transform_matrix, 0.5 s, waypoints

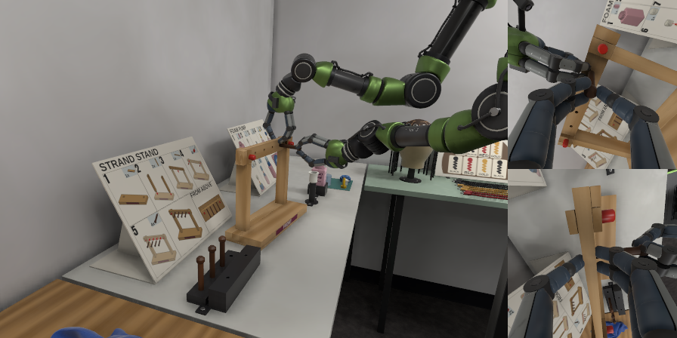R 620 -99 269, 0 0 -100, -99 17 0, 10, tips 0 -17 145, 12 10 145, -12 10 145. L 542 -87 244, 99 -15 3, -1 -26 -97, 6, tips 0 13 144, 12 -10 145, -12 -11 145. Base. Camera 328 928 442, 33 -91 -25, -94 -35 3
right matrix: -0.168 -0.986 0.004 0.620 -0.986 0.168 0.003 -0.099 -0.003 -0.003 -1.000 0.269; gripper: 0.010; thumb: 0.000 -0.017 0.145; index: 0.012 0.010 0.145; middle: -0.012 0.010 0.145
left matrix: -0.157 -0.012 0.988 0.542 -0.954 -0.258 -0.155 -0.087 0.256 -0.966 0.030 0.244; gripper: 0.006; thumb: 0.000 0.013 0.144; index: 0.012 -0.010 0.145; middle: -0.012 -0.011 0.145
base: 0.000 0.000 0.000

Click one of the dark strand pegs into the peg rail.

right matrix: -0.168 -0.986 -0.003 0.622 -0.986 0.168 0.003 -0.099 -0.002 0.004 -1.000 0.269; gripper: 0.000; thumb: 0.000 0.000 0.139; index: 0.012 0.003 0.141; middle: -0.012 0.002 0.141
left matrix: -0.157 -0.011 0.987 0.540 -0.953 -0.259 -0.155 -0.087 0.258 -0.966 0.030 0.245; gripper: 0.000; thumb: 0.000 0.005 0.141; index: 0.012 -0.004 0.143; middle: -0.012 -0.004 0.142
